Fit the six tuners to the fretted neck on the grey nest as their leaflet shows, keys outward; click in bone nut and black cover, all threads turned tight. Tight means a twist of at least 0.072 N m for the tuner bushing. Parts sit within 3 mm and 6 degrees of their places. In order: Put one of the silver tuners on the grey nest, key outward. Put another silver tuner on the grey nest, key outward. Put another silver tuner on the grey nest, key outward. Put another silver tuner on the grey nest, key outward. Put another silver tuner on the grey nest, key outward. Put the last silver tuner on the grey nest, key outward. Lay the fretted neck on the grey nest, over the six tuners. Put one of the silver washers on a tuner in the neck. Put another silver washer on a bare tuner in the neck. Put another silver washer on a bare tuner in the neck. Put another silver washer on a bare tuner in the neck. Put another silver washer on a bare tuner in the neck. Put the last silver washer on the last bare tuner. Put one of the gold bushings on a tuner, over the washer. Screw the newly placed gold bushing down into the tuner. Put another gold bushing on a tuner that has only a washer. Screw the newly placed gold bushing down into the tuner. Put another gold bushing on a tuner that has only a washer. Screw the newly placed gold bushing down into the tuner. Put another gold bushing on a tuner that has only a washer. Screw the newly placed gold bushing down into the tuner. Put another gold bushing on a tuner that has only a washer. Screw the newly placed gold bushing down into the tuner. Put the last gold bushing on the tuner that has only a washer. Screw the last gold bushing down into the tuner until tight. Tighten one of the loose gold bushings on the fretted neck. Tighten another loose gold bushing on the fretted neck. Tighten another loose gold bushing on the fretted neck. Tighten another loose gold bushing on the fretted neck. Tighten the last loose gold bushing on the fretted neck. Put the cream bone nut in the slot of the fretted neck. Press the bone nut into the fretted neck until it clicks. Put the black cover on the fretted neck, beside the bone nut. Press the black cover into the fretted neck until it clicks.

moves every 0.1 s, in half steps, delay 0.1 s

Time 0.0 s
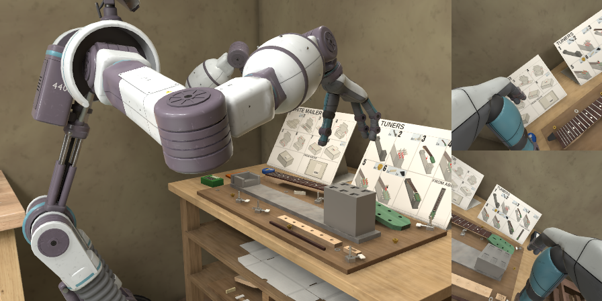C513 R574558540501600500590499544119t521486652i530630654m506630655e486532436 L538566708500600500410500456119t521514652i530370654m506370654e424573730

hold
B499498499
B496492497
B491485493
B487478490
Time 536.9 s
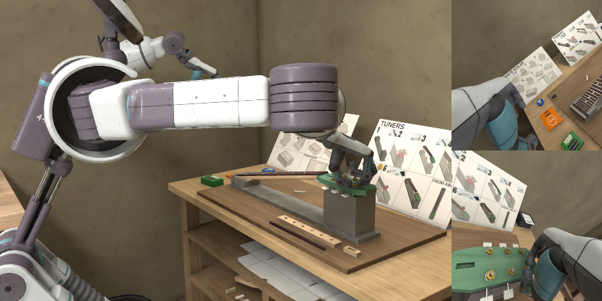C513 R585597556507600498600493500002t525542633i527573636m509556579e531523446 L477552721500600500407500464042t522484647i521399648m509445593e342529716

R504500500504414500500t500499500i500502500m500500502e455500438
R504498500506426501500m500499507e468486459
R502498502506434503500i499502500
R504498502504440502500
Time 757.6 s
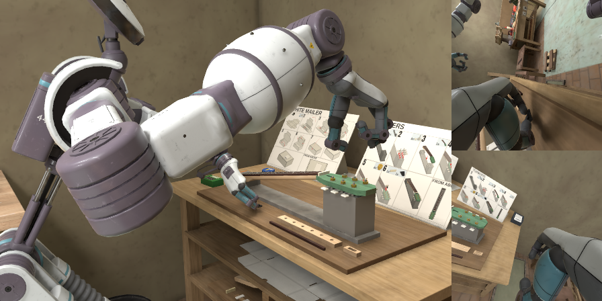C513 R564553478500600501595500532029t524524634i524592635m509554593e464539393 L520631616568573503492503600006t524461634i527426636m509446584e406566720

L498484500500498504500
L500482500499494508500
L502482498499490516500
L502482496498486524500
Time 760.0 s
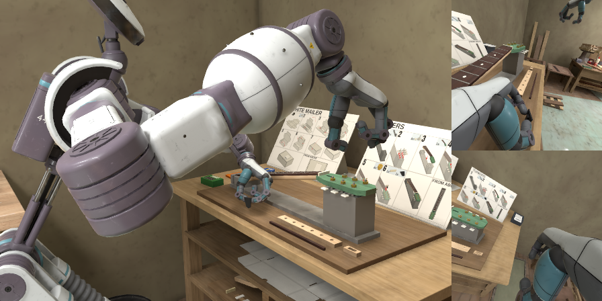C513 R564553478500600501595500532029t524524634i524592635m509554593e464539393 L513628611467572439412500548006t524461634i527426635m509445584e414572717

L500506500m500500501
L500506500
L500502500500500500500
hold
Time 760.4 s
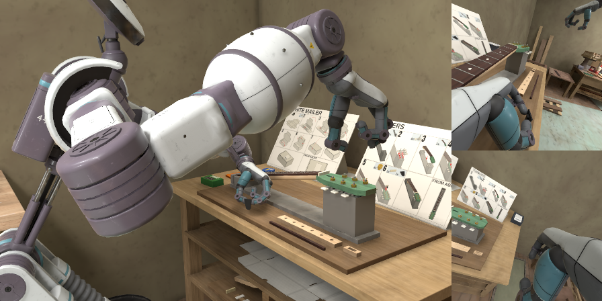C513 R564553478500600501595500532029t524524634i524592635m509554593e465539393 L513629611467569435411500545006t524461634i527426636m509445584e412574717

hold
L500506500496500502500
L500514500491500505500
L500516500491500505500
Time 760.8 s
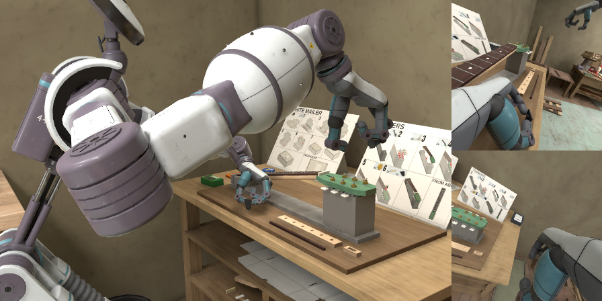C513 R564553478500600501595500532029t524524634i524592635m509554593e465539393 L513629611467568434411500545006t524461634i527426636m509445585e412574717

L500514500t500498499
L500508500t500499500i500501500
Lt500501500i500499500
hold
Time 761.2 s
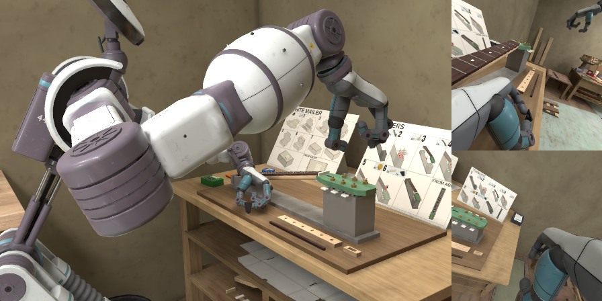C513 R565553478500600501595500532029t524524634i524592635m509554593e465539393 L513632611466564432411500545006t524461634i527426636m509445585e412577716

Lt500502500i500498500
Lt500504500i499495500m500500504
Lt500507501i499492500m500500506
Lt500509501i499490500m500500506
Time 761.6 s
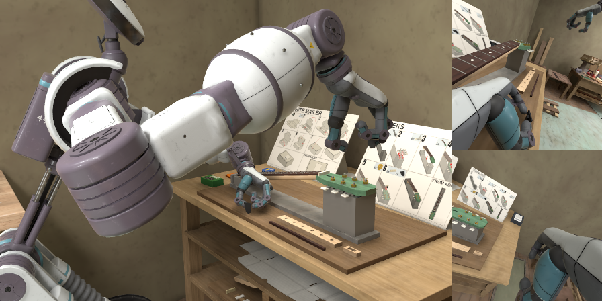C513 R564553478500600501595500532029t524524634i524592635m509554593e465539393 L513632611466564432411500545009t524463634i526423636m509445586e412577716

hold
Lt500502499m500500502
hold
hold
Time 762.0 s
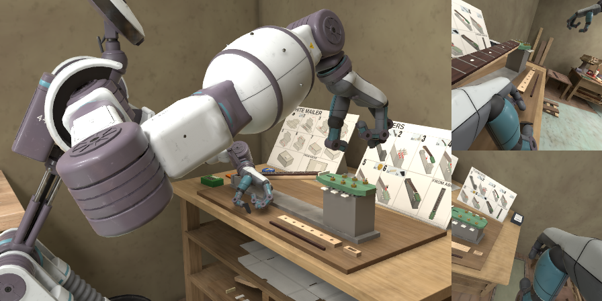C513 R564553478500600501595500532029t524524634i524592635m509554593e465539393 L513632611466564432411500545022t524471634i525413636m509445592e412577716

hold
hold
L500500500500502498500
hold
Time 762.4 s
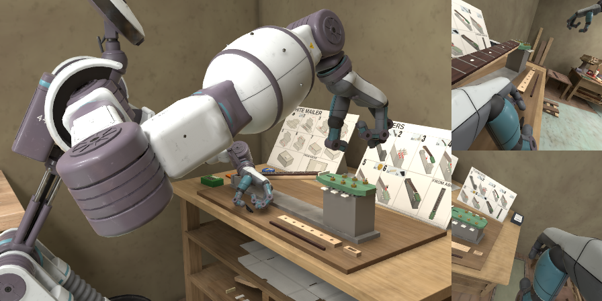C513 R564553478500600501595500532029t524524634i524592635m509554593e465539393 L513632611466564432411500545021t524471633i525413636m509445592e412577716

L500500500500500500500
Lm500500501
hold
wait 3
L502498502506502497500t500499499i500501499
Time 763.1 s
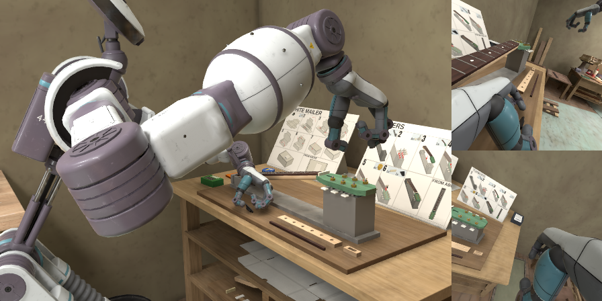C513 R564553478500600501595500532029t524524634i524592635m509554593e465539393 L513632611466565432411500545021t524471633i525413636m509445593e412577716

L504494504515506491500t500497499i500503499m500500498
L506490503528512484500t500499500i500502500m499500500
L506490501536518477500t500499500i500501500e529460509
L506488501541520474500t500497499i500503499m500500498e529458509
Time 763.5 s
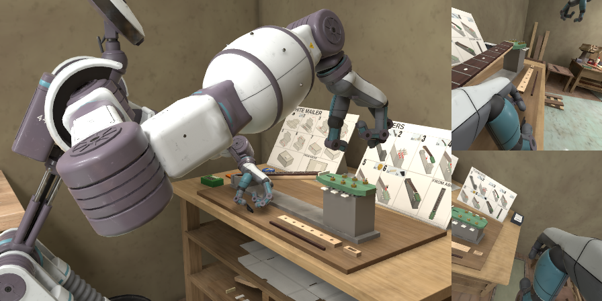C513 R564553478500600501595500532029t524524634i524592635m509554593e465539393 L514631612468576444414501551019t524469633i525415635m508445592e414574716

L504490502541520470500t500501500i500501500m501500500e524464506
L502490500539520467500t500500501i500499501m500500501e520470504
L500490498537522467500t500501501i500498501
L500492498537520467500i500499500
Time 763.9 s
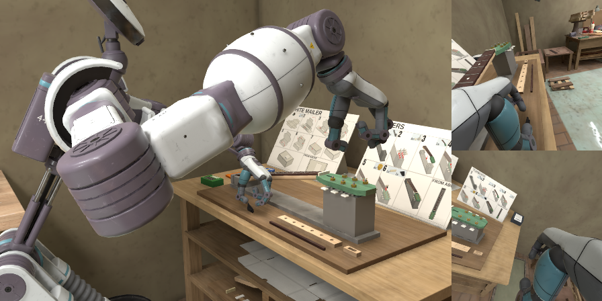C513 R564553478500600501595500532029t524524634i524592635m509554593e465539393 L515630614481594473423503564018t524468633i525416635m508446593e419566718

L498494498533518467500
L498498500525516472500
L500498502516510481500
L500498502509506491500
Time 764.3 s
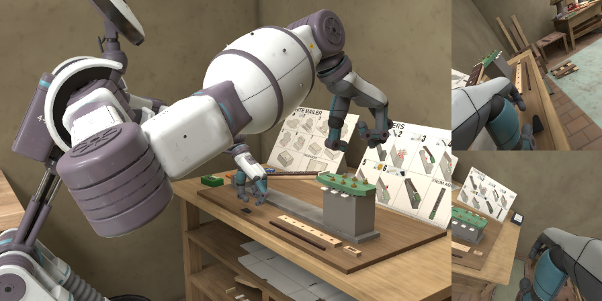C513 R564553477500600501595500532029t524524634i524592635m509554593e465539393 L516630614501600495433504574018t524468633i526415635m508445593e420564718

hold
L500500500500500500500
hold
Lt500502500i499498500
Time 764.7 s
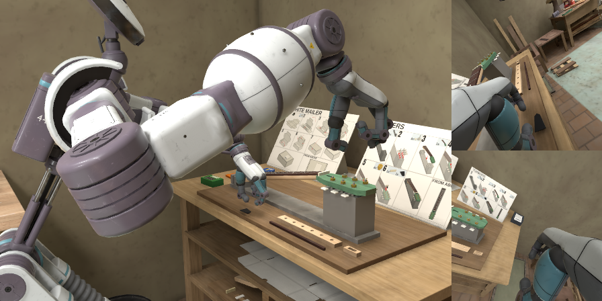C513 R565553478500600501595500532029t524524634i524592635m509554593e465539393 L516629615503600497434504575018t524468633i526415635m508445593e420564718

L498502500498496502500
L496502502498492504500i500498500
L496502504493484505500
L496502504489474509500
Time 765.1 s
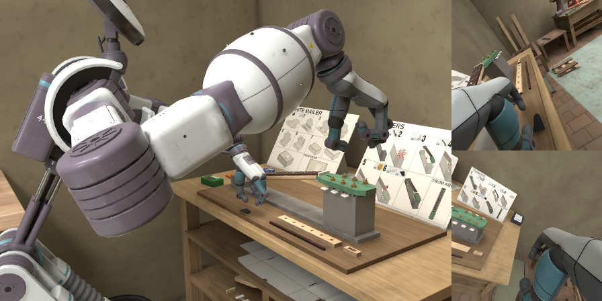C513 R564553478500600501595500532029t524524634i524592635m509554593e465539393 L515629615501600496430504572021t524470633i525413635m508445593e419564718

L494502503487466511500
L493502505483460512500e474506504
L493504505481458512500
L493504507479456510500
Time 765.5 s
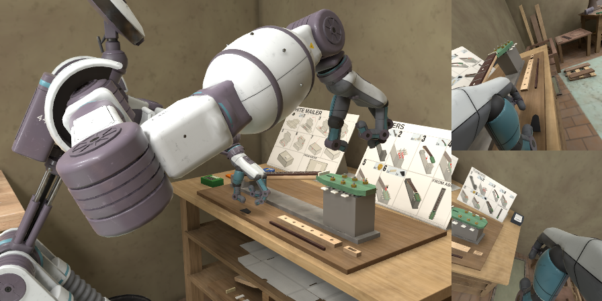C513 R564553478500600501595500532029t524524634i524592635m509554593e465539393 L514630615495599484414504551021t524470633i525413635m508445593e415566719

L491504507479456508500
L489504507477456506500
L489504505478456504500
L489504505478454502500
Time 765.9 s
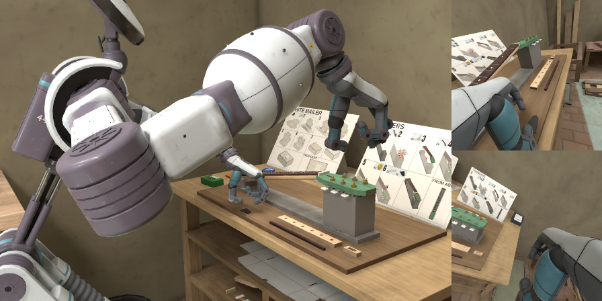C513 R564553478500600501595500532029t524524634i524592635m509554593e464539393 L512631616497594467402503519021t524470633i525413635m508445593e407569719

L489504505476454500500
L489506505476456498500e452524494
L489504505476456496500
L490504503478456494500
